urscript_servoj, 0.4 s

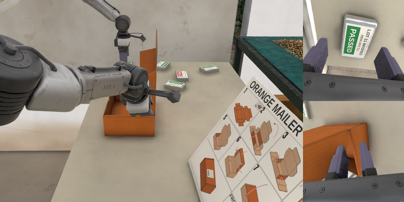R joints 48 54 -81 107 66 -34 64, 474 -182 141, 30 57 -77, -11 -78 -62, 24. L joints 54 65 -93 73 85 -52 2, 444 550 56, 0 0 -100, -14 -99 0, 86. Torso joints 486. Base. Camera 390 -912 539, 12 88 -46, 99 -13 1
servoj([0.8335, 0.9401, -1.4106, 1.8638, 1.1439, -0.5906, 1.1129]) # right
rq_move(191) # right
servoj([0.9383, 1.1352, -1.6166, 1.2659, 1.4910, -0.9027, 0.0267]) # left
rq_move(22) # left
set_torso([0.486])
set_base([0.000, 0.000, 0.0000])

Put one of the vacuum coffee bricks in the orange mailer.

servoj([0.8335, 0.9413, -1.4111, 1.8633, 1.1460, -0.5897, 1.1105]) # right
servoj([0.9451, 1.1098, -1.6599, 1.2310, 1.5072, -0.8676, 0.0194]) # left
set_base([0.000, 0.000, -0.0001])
